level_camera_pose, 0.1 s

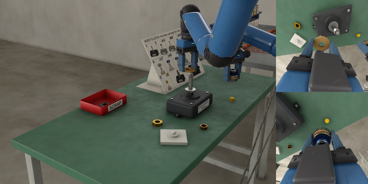R 425 519 1459, 0 100 0, 86 0 52, 57. L 204 434 1349, 0 100 -1, 86 0 51, 55. Base. Camera 650, -1 37 93, 100 1 0
R606630615500600500586500552057 L551609587500600499586500551055 B500500500

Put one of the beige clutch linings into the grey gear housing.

R606629615500600500586500552047 L555608597500600500586500551045
